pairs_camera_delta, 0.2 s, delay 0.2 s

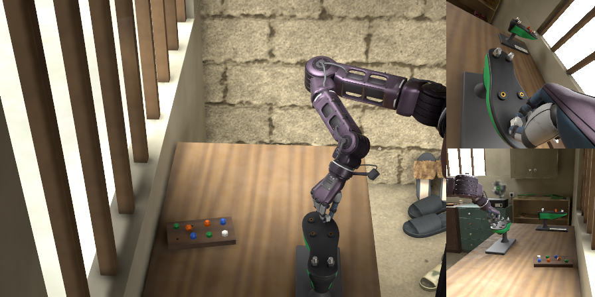R 270 177 1926, 4 81 58, -77 39 -50, 3, tips 13 28 104, 13 51 106, 6 37 53, -8 35 48, -18 35 43. Base. Camera 1451, -3 -81 -59

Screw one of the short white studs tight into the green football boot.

position x=+0 y=+0 z=+0 rotation rx=+1.6 ry=+36.8 rz=+27.3 grip=-3 thumb thumb_x=+3 thumb_y=+19 thumb_z=-8 index index_x=+5 index_y=-23 index_z=-10 middle middle_x=+0 middle_y=+0 middle_z=+1 ring ring_x=+0 ring_y=+0 ring_z=+1 little little_x=+1 little_y=-1 little_z=+1 | base forward=+0 left=+0 turn_left=+0.0
